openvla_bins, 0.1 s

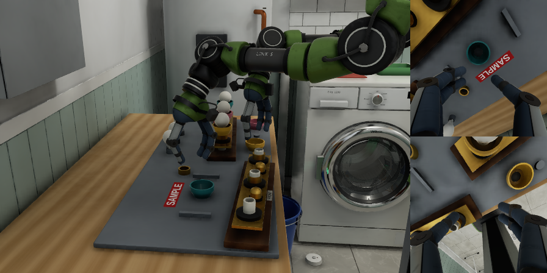R 139 -19 1128, 1 95 32, 55 -27 79, 70, tips 0 -44 145, 12 43 147, -12 43 147. L -30 43 980, 2 95 32, -81 21 -55, 44, tips 0 31 145, 12 -30 146, -12 -30 146. Base. Camera 470, -1 -94 -33

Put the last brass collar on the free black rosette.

130 123 145 128 128 128 143 128 128 128 128 128 128 128 128 128 124 128 145 129 131 130 90 128 128 128 128 128 128 128 128 128 128 128 128
